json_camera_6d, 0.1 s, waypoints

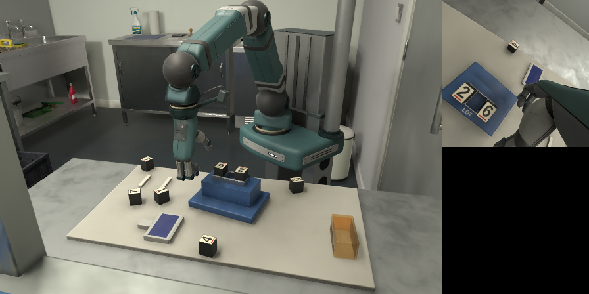R -49 39 850, 31 50 81, -37 85 -38, 53, tips 15 0 124, 23 67 95, 5 69 100. Base. Camera 1321, -2 -91 -41
{"arm": {"position": [-0.049, 0.039, 0.850], "rotation": [0.873, 0.185, -0.451, -0.375, 0.847, -0.377], "gripper": 0.053, "thumb": [0.015, 0.000, 0.124], "index": [0.023, 0.067, 0.095], "middle": [0.005, 0.069, 0.100]}, "base": [0.000, 0.000, 0.000]}

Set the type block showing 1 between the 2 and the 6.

{"arm": {"position": [-0.065, 0.040, 0.851], "rotation": [0.995, 0.021, -0.098, -0.064, 0.882, -0.467], "gripper": 0.053, "thumb": [0.016, 0.001, 0.124], "index": [0.023, 0.067, 0.095], "middle": [0.005, 0.070, 0.100]}, "base": [0.000, 0.000, 0.000]}
